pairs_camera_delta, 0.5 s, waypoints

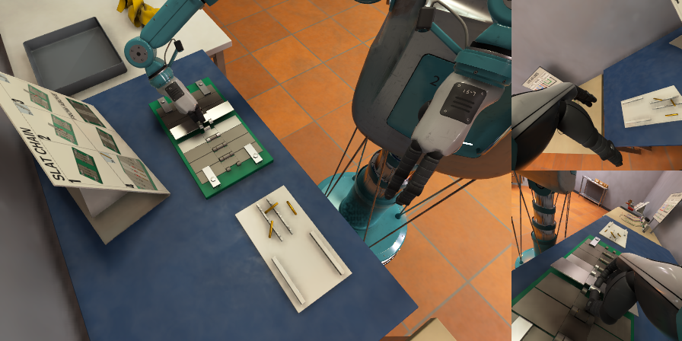R -162 -157 854, 24 32 92, 54 74 -40, 1, tips 18 35 106, 18 56 108, 6 45 63. L 224 -11 438, 2 49 87, 50 -76 42, 96, tips 15 12 123, 21 -106 124, 4 -106 125. Base. Camera 702, -2 -49 -87

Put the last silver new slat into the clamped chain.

R: position x=+0 y=+4 z=+3 grip=-1 thumb thumb_x=+2 thumb_y=+15 thumb_z=-9 index index_x=+4 index_y=-16 index_z=-12 middle middle_x=+0 middle_y=+0 middle_z=+1 | L: position x=+0 y=+0 z=+0 | base forward=+0 left=-1 turn_left=+0.0
